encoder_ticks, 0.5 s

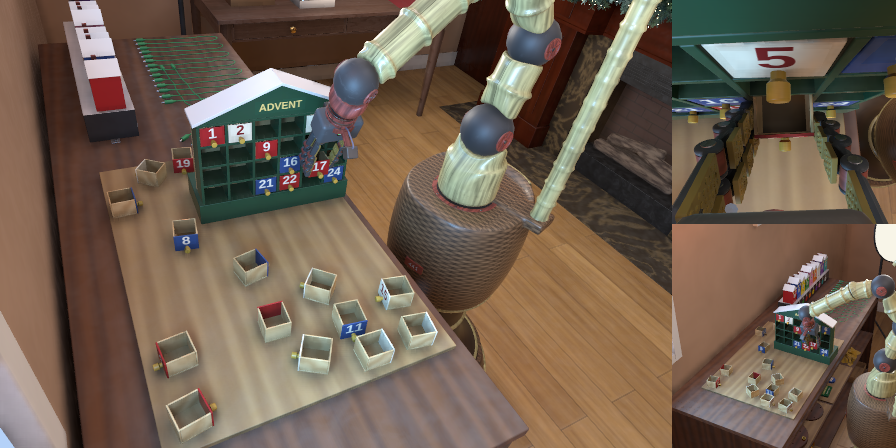R joints 12 -15 38 102 -29 61 114, 413 -199 154, -15 -40 -90, -94 35 0, 49. Torso joints 138. Camera 1095 444 778, -58 -48 -65, -70 70 11
2183,1882,2482,3212,1721,2748,3350,49,138

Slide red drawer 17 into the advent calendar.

2183,1882,2482,3212,1720,2748,3351,59,138
